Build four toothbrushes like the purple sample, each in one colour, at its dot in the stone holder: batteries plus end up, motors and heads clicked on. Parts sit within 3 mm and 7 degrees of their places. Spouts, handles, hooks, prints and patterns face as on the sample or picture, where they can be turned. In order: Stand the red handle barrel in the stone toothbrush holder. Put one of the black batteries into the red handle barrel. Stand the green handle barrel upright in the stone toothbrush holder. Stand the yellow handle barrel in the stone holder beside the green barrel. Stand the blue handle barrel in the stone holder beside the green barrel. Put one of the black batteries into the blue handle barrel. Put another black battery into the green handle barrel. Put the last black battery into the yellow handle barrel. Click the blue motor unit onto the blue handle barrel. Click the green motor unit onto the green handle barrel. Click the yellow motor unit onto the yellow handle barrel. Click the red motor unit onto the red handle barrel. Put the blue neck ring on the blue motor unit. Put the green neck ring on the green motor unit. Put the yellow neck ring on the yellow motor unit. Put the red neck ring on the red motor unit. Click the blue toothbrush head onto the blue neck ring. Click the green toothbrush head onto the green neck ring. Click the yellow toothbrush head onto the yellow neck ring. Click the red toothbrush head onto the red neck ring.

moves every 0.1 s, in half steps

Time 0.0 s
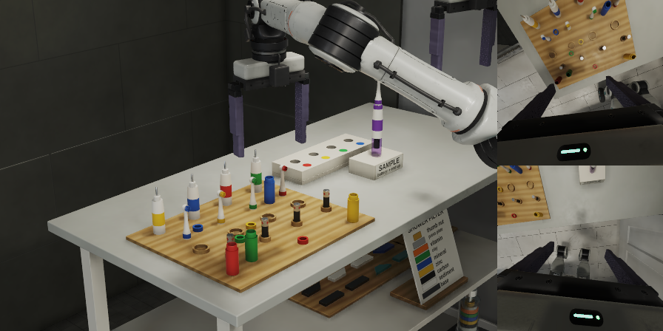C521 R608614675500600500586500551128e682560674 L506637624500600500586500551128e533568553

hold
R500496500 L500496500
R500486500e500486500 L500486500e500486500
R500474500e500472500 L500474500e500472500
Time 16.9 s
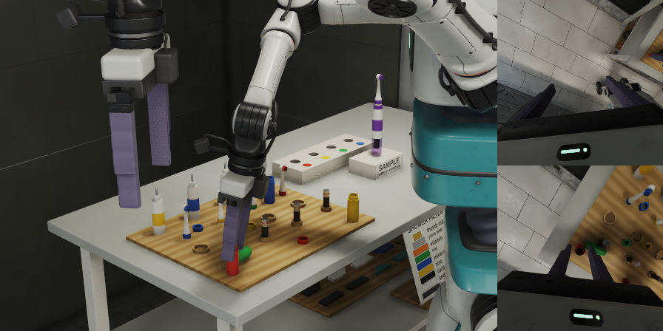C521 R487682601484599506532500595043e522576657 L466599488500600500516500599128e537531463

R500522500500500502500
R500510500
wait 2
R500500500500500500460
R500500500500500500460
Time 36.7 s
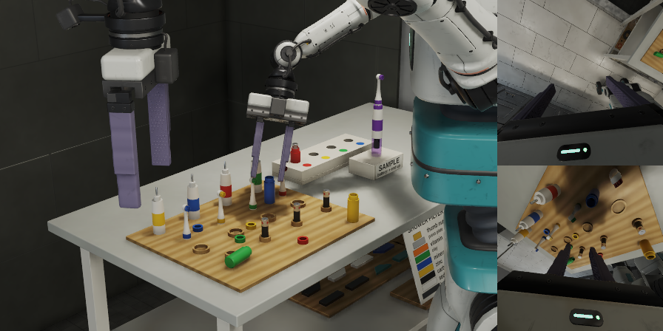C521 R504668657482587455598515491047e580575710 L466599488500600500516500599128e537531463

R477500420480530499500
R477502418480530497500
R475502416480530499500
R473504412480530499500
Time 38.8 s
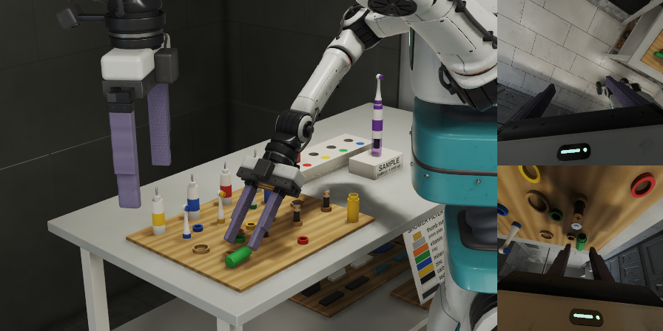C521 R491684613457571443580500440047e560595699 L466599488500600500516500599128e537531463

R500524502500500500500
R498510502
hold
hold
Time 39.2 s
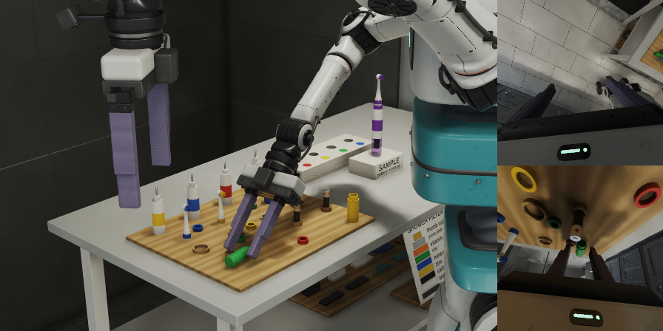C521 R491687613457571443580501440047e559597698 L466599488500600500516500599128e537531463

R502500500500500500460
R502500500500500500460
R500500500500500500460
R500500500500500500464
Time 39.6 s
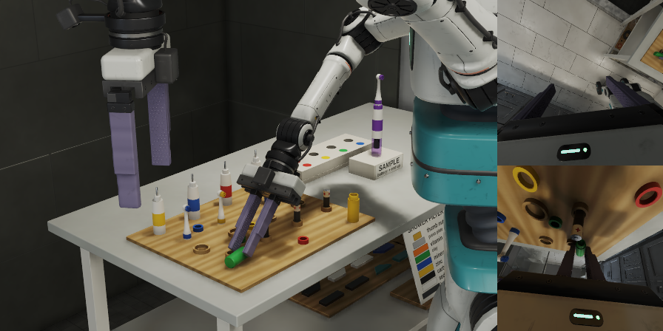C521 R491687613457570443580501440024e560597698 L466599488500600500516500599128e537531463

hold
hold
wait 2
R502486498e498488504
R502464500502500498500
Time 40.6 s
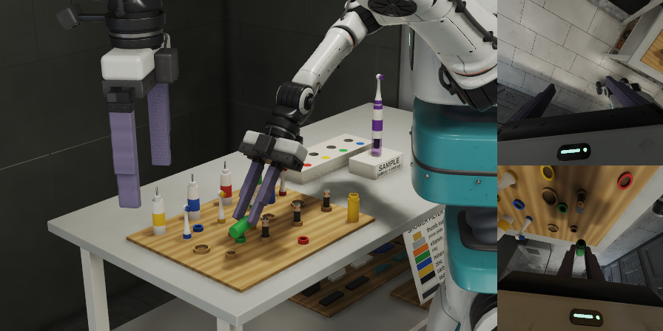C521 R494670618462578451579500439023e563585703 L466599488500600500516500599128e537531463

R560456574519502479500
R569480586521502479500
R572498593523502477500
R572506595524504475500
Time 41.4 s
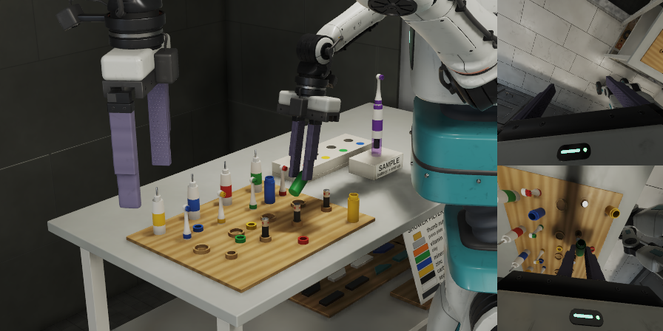C521 R524665656490598483575497434023e587574712 L466599488500600500516500599128e537530463

R562506606528504474500
R555506608528504474500
R549506611528504474500
R543504615528504474500e502494502
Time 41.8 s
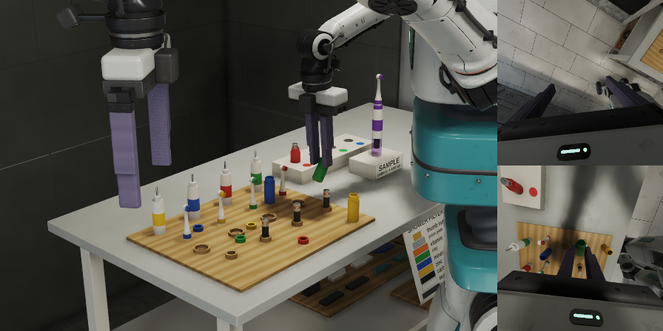C521 R537666679509600503572496431023e592573712 L466599488500600500516500599128e537530463

R535502616528504476500e494494502
R527502616528504476500e486496499
R521502618528504476500
R515500617525504478500
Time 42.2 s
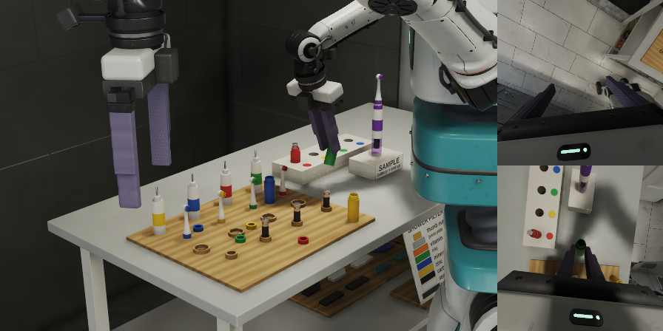C521 R543667705527594521569496428023e590573712 L466599488500600500516500599128e537530463

R511500617525502478500
R509500617525502480500
R509500615523502479500
R509500615523502481500e454504491
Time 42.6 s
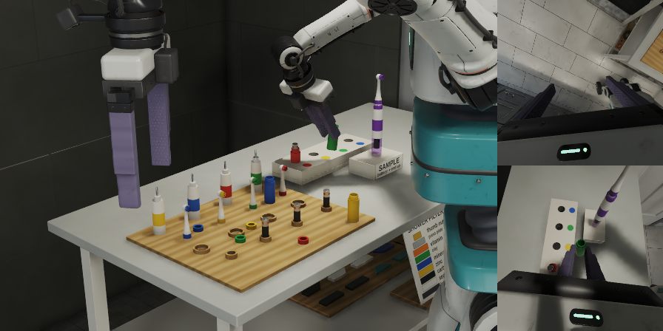C521 R546666730543583536567498425023e582574711 L466599488500600500516500599128e537530463

R507504613521502483500e451506489
R506508605519502485500
R503518578515500489500
R501528550508498495500
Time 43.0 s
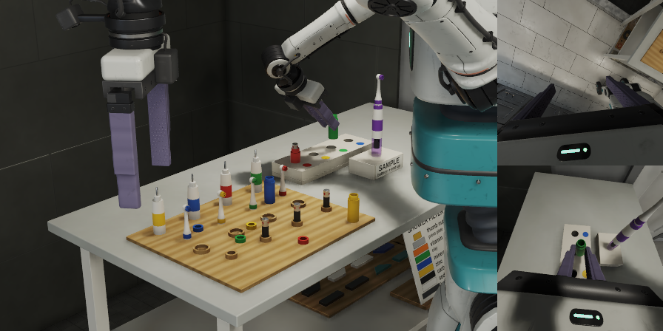C521 R547668751553572545565500424023e572577708 L466599488500600500516500599128e537531463

R500530526504498498500
R500528508
R498518500
R500506500500500500500
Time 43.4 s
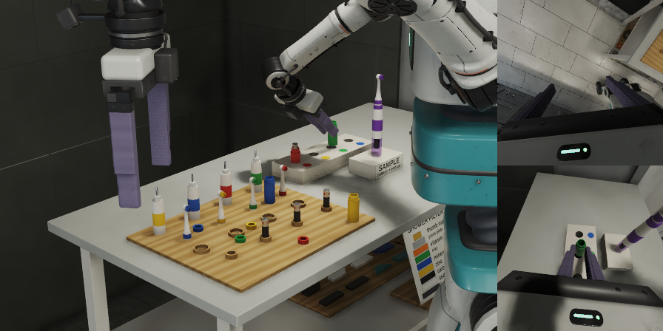C521 R547674754553571547565501424023e569580707 L466599488500600500516500599128e537531463

R500500500
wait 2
R498502500
R496506502
R494508502
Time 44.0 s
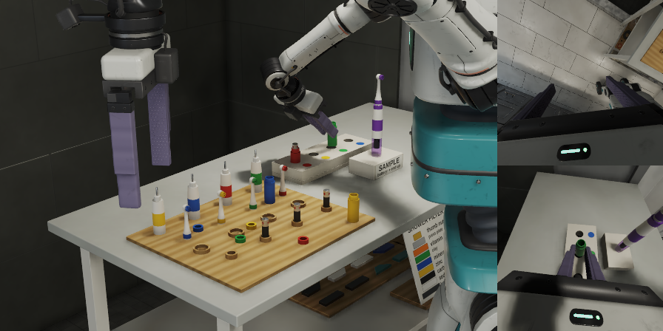C521 R547674755553571546565500424023e568581706 L466599488500600500516500599128e537531463

R496510500
R498512500
R500512502
R500512500
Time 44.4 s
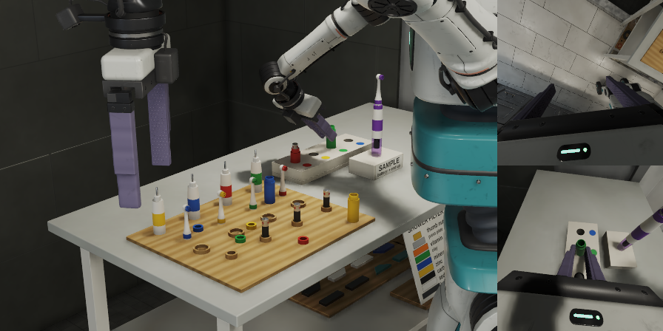C521 R546677755553571546565500424023e566582705 L466599488500600500516500599128e537531463

R500510500
R500510500
R500512500
R500512500
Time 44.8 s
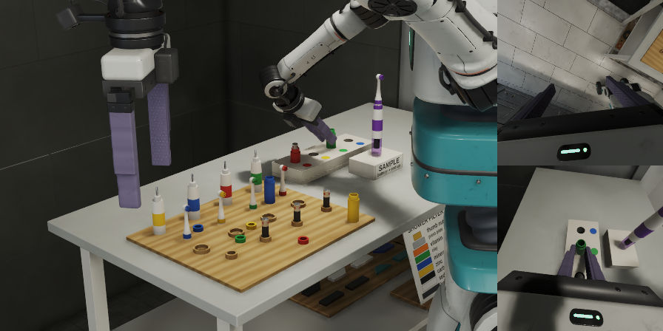C521 R546679755553571546565500424023e565584705 L466599488500600500516500599128e537531463

R500512500
R500510500
R500510500
hold
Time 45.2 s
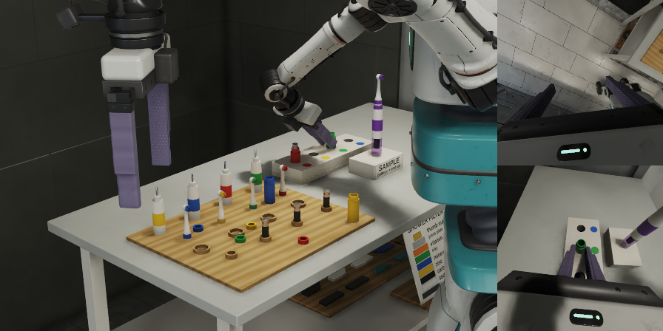C521 R547681755554571546565500424023e564585704 L466599488500600500516500599128e537531463

hold
hold
R500502500500500500500
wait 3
R500500500
hold
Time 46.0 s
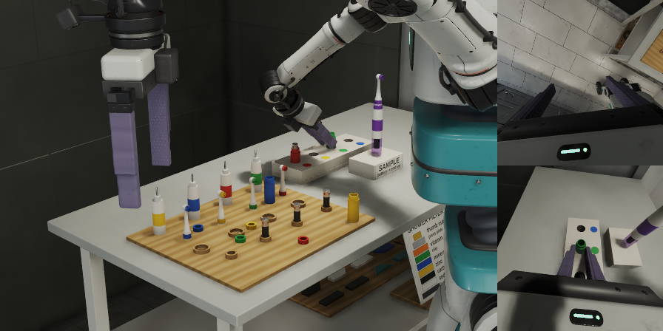C521 R547681755554570547565501424023e564585704 L466599488500600500516500599128e537531463

hold
hold
R500500500500500500520
hold
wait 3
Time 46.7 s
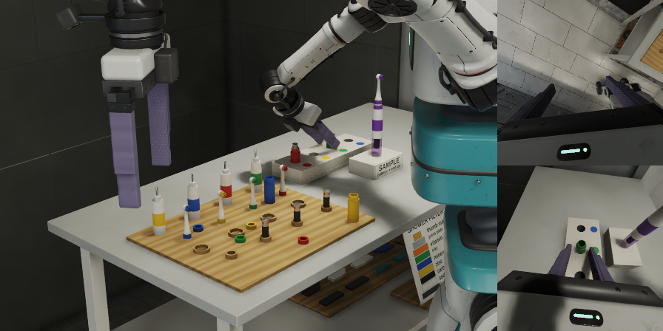C521 R547681755554570547565501424043e564585704 L466599488500600500516500599128e537531463

hold
hold
hold
R500488498
R501476490498498502500
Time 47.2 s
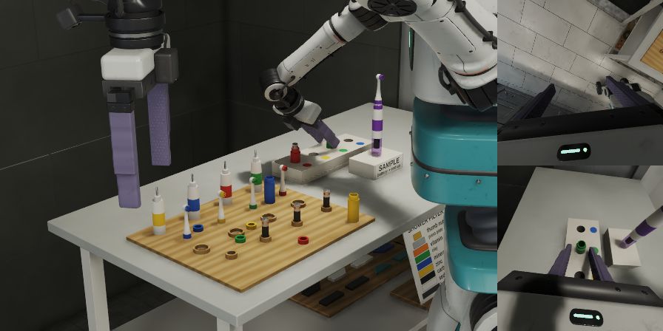C521 R546680754553571547565501424043e565585704 L466599488500600500516500599128e537531463

R502468460496496504500
R504468428494496506500
R506474406492494507500
R506482396490492507500
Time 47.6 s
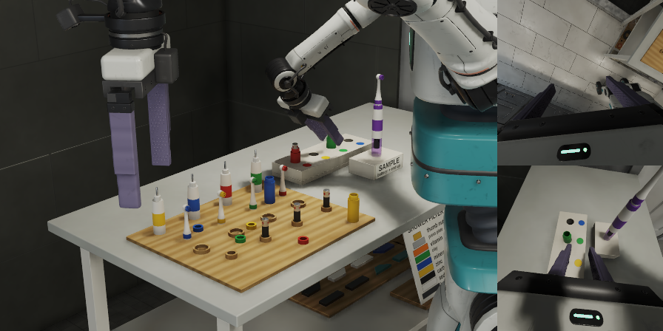C521 R547674738547576545569500428043e574578709 L466599488500600500516500599128e537531463

R507488394490492507500
R507490392488492507500
R507492392488490507500
R505492392487490509500
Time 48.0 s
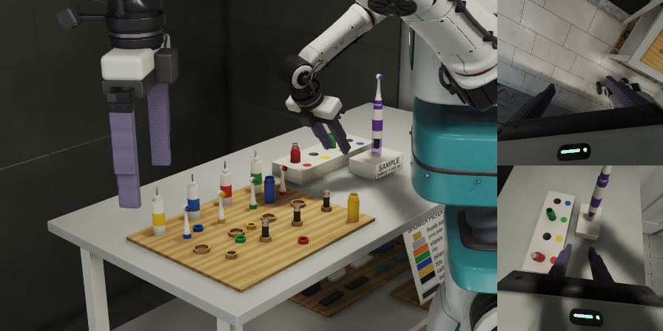C521 R548671714538582542575500434043e581576711 L466599488500600500516500599128e537531463

R505492392487492509500e504492502
R507492390485492509500e496492500
R505492390485490509500
R505492390487490509500
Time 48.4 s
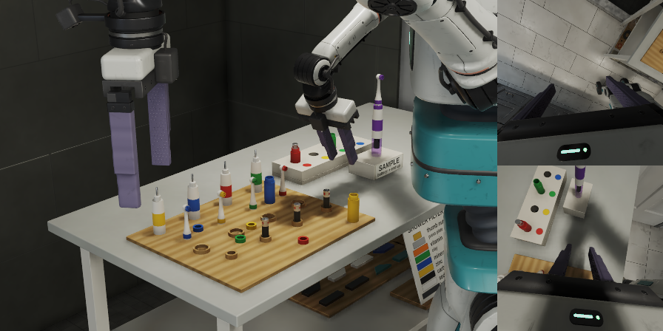C521 R549669690528589537580500439043e580575711 L466599488500600500516500599128e537530463

R507492392488492507500
R507492392488492507500
R507496394490492507500
R506500400492492507500e435508476
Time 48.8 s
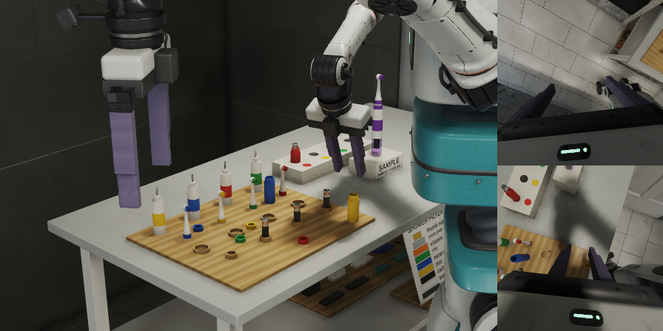C521 R551668667520593532583501445043e571577708 L466599488500600500516500599128e537530463

R505510422492494505500
R503518448
R502524474496500500500
R498524492
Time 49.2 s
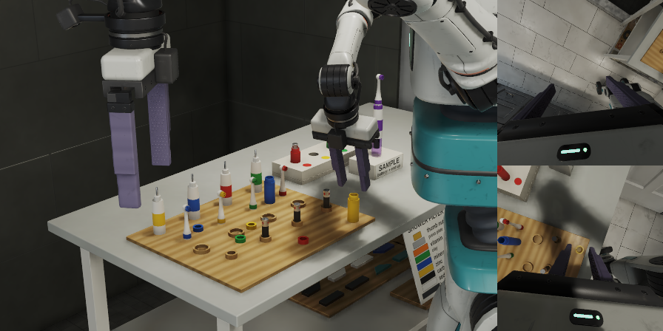C521 R551672657518594529584500446043e562580704 L466599488500600500516500599128e537531463

R500516500
R500506500
hold
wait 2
R500512502
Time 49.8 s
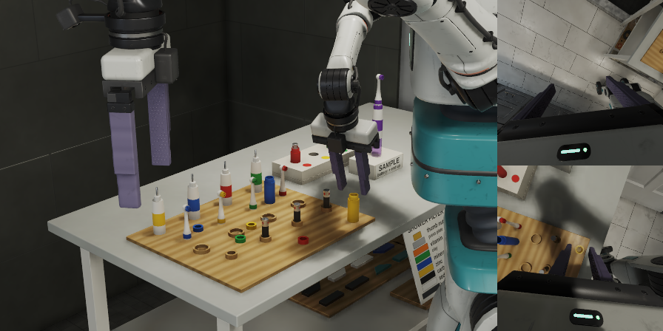C521 R551673657518594529584500446043e561581703 L466599488500600500516500599128e537531463

R500524502
R500536502
R500544500
R500536500
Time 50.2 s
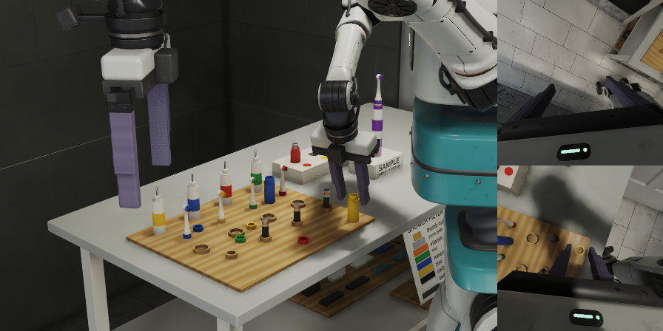C521 R551681658518594529584500446043e560584702 L466599488500600500516500599128e537531463

R500522500
R498510500
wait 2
R500500500500500500460
R500500500500500500460
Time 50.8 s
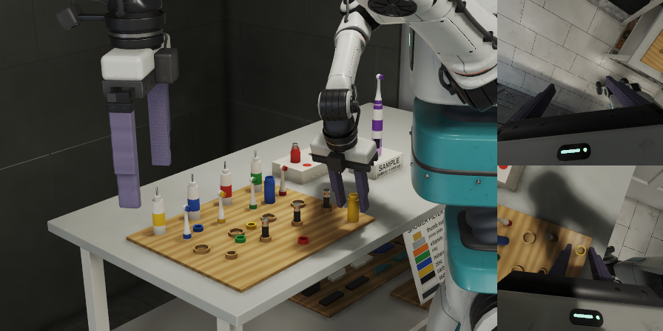C521 R551684658518594529584500446043e560586702 L466599488500600500516500599128e537531463

R500500500500500500460
hold
R502500500500500500474
hold
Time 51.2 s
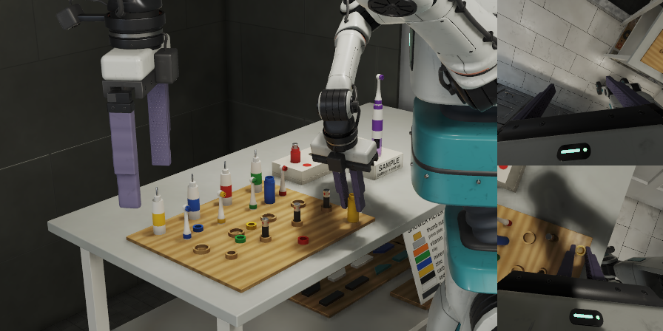C521 R551684658518594529584500446024e560586702 L466599488500600500516500599128e537531463

hold
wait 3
R498484500
R498468508500498500500
R494462538500494500500
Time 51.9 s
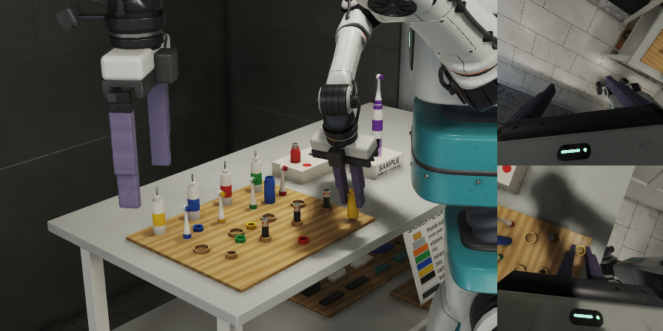C521 R551680658518594529585500447024e561584703 L466599488500600500516500599128e537531463

R488464569500488500500
R484470593500482500500
R481478605502476500500e586468529
R479486611502474500500e585474521
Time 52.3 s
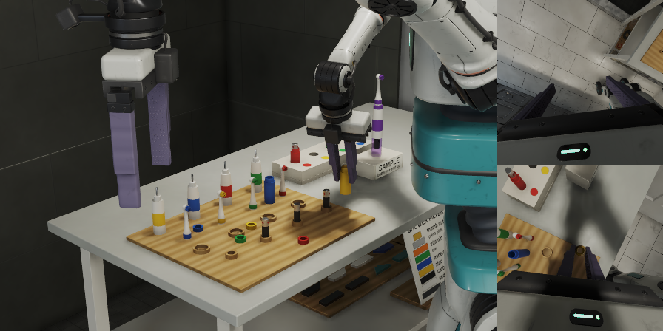C521 R548674677514594531591500458024e579576710 L466599488500600500516500599128e537531463

R479488611502474500500
R479490611502472500500
R479490611502472500500
R477488611500472500500
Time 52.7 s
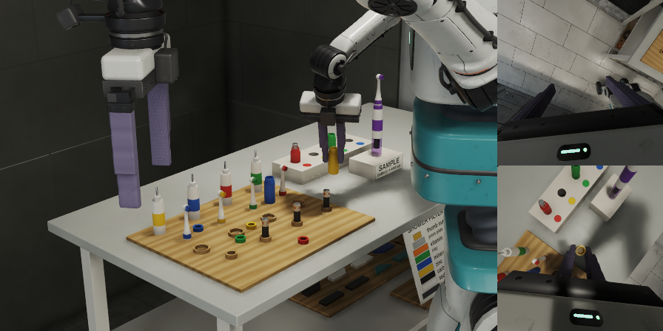C521 R543671701508594533597500477024e596574712 L466599488500600500516500599128e537531463

R479488609500472500500
R479488609502472500500
R479490609502474500500
R479492605502476500500
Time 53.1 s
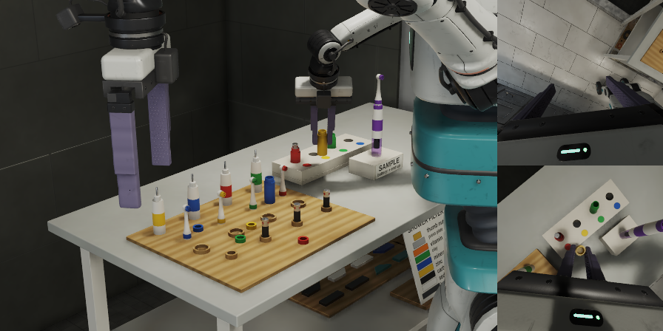C521 R539669725501594533600500497024e605573712 L466599488500600500516500599128e537531463

R482498599502480500500
R487510575502486500500
R491522548502490500500
R495528524
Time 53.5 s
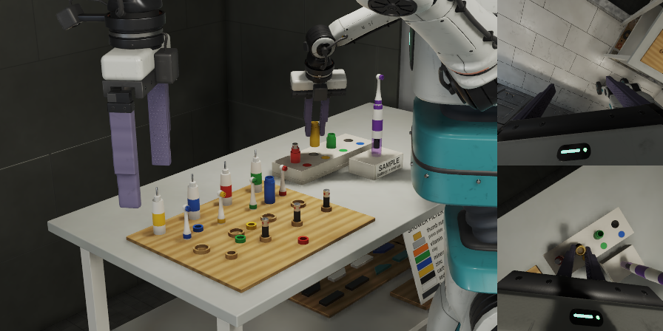C521 R536671742497594534600500509024e604573712 L466599488500600500516500599128e537531463

R498526506
R500516498
hold
hold
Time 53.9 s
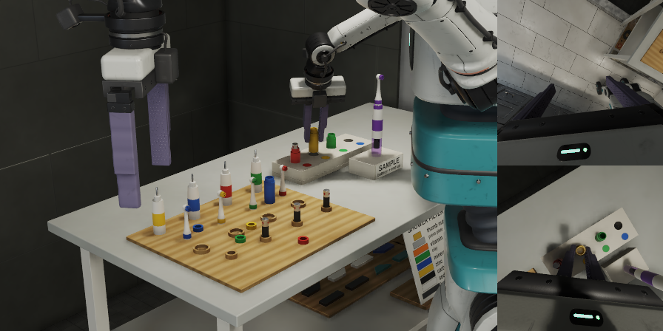C521 R536675743497594535600500509024e602574712 L466599488500600500516500599128e537531463

R500500500
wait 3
R500502500
R500506500
R500510500
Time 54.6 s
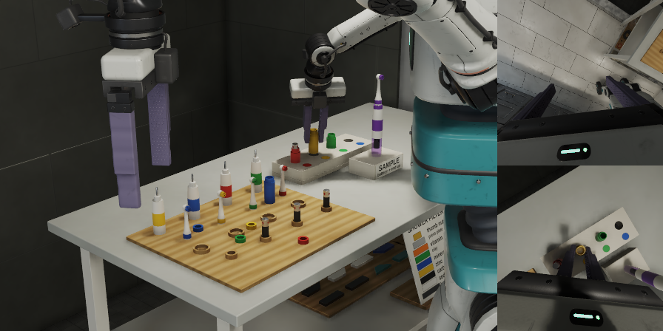C521 R536676743497594534600500509024e602574712 L466599488500600500516500599128e537531463

R500512500
R502512500
R502510502
R500510502
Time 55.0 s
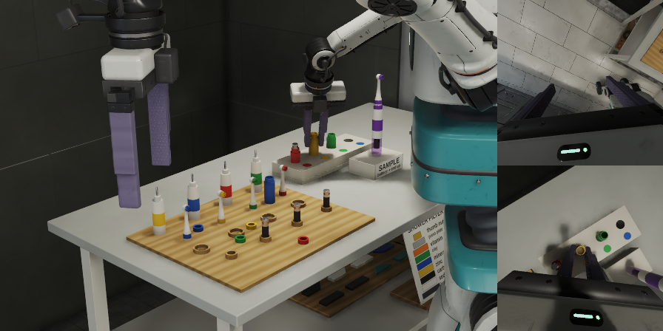C521 R536678743497594534600500509024e601574712 L466599488500600500516500599128e537531463

R500512500
R500512500
R500512500
R500510500
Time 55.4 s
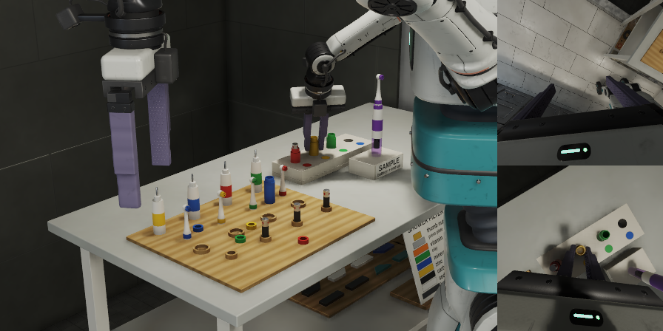C521 R536681743497594534600500509024e599575712 L466599488500600500516500599128e537531463

R500510500
R500510500
R500512500
hold
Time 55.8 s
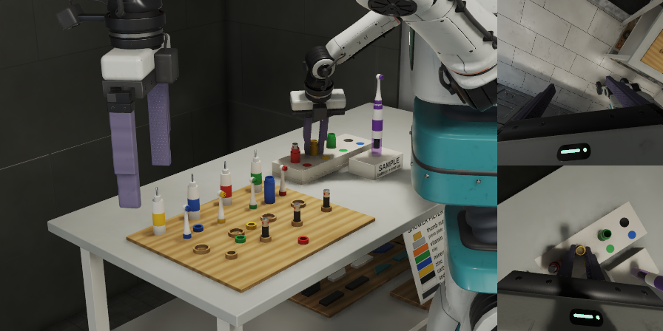C521 R536683743497594534600500509024e598575712 L466599488500600500516500599128e537531463

hold
R500502500500500500519
hold
hold
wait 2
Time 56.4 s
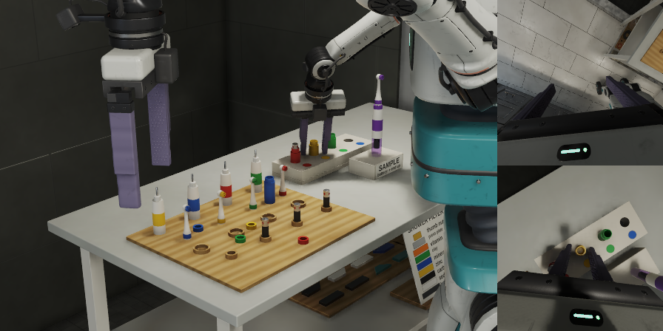C521 R536683743497594534600500509043e598575712 L466599488500600500516500599128e537531463

hold
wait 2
R500484500
R498466498498500500500
R493442486494504502500
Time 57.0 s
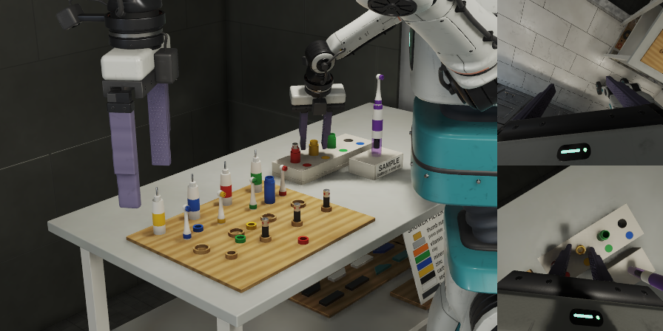C521 R535678743497594533600500509043e600574712 L466599488500600500516500599128e537531463

R486426469492508502500
R473434444490510499500
R463454424488512499500
R455476411488514499500
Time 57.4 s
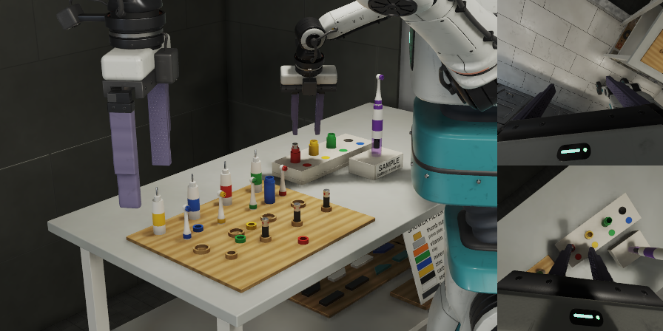C521 R529665729499597526600501501043e601573712 L466599488500600500516500599128e537531463

R454492405488514501500
R454502403486512501500e444494501
R454504403486512501500e438494498
R452504405486514501500e436496494
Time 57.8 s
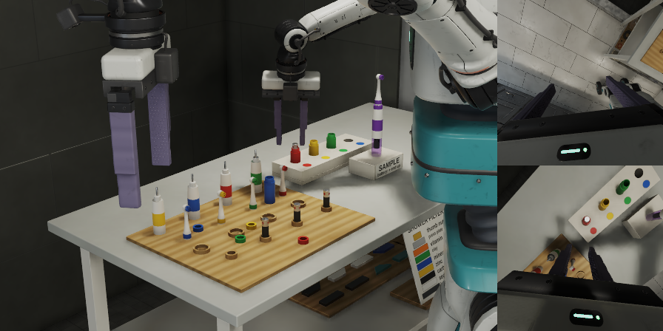C521 R519666708500599517600501490043e589572712 L466599488500600500516500599128e537530463

R454506405486512499500
R454508409488510501500
R457514413488510501500
R466522432492508502500
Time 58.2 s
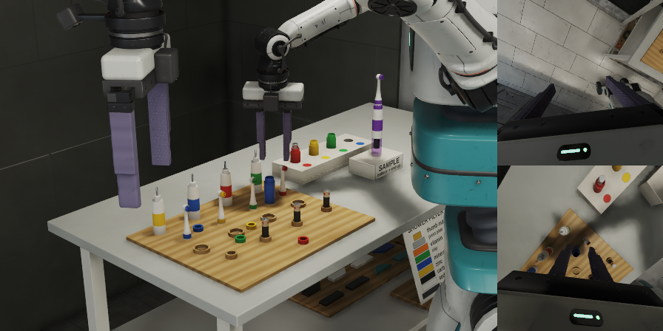C521 R509668689501600508598500482043e575573709 L466599488500600500516500599128e537531463

R477526456494504500500
R489526479
R496524494
R500516500500500502500
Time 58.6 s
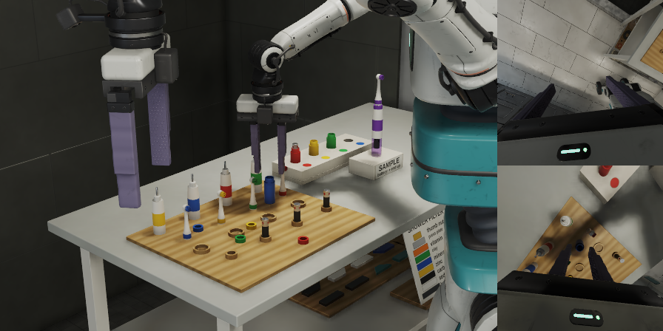C521 R507673685502600506598500481043e569575707 L466599488500600500516500599128e537531463

hold
hold
hold
hold
R500512502
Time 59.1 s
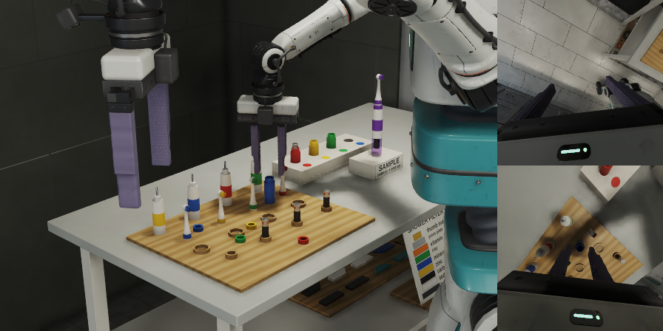C521 R507674685501600506598500481043e569575707 L466599488500600500516500599128e537531463

R500526502
R502538500
R500544500502500498500
R500536500
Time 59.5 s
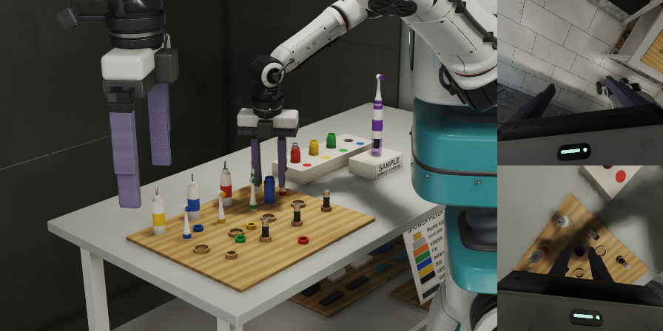C521 R507682685502600507598499481043e567578706 L466599488500600500516500599128e537531463

R500522500500500500500
R500510502
R500504500
hold
R500500498500500500460
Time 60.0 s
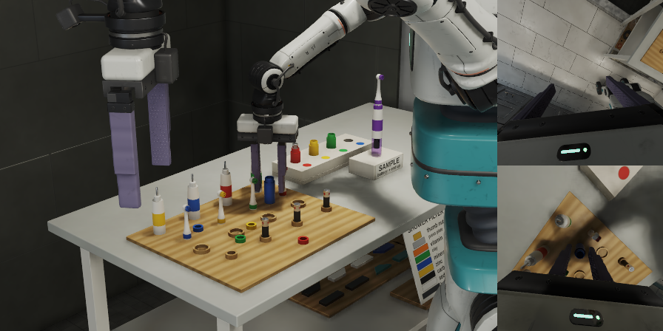C521 R507684685502600507598500481043e566580706 L466599488500600500516500599128e537531463

R500500500500500500460
R500500500500500500460
hold
R500500500500500500464
hold
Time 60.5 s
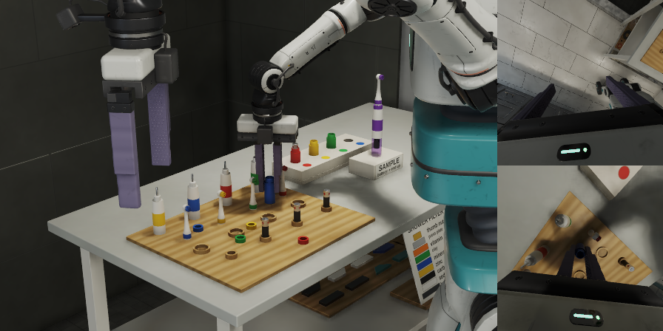C521 R507684685502600507598500481023e566580705 L466599488500600500516500599128e537531463

hold
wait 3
R500484500e502486502
R500464500
R502436504
